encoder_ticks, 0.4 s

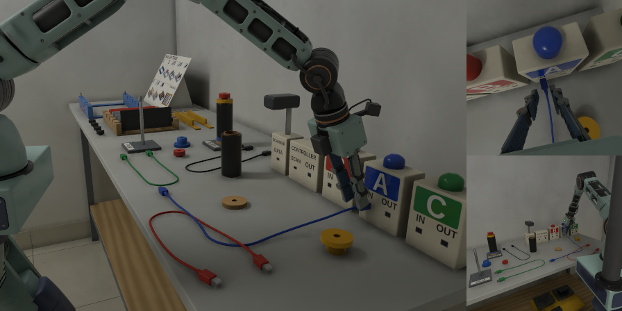R joints -2 49 -13 78 32 35 -44, 727 -32 920, 38 11 -92, 27 -96 0, 30. Torso joints 374. Base. Camera 330 -764 1244, 18 94 -29, 98 -19 0
2023,2610,1897,2936,2413,2448,1552,30,374,0,0,2048

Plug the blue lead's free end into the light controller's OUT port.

2065,2454,1983,3157,2418,2419,1346,30,373,0,0,2048
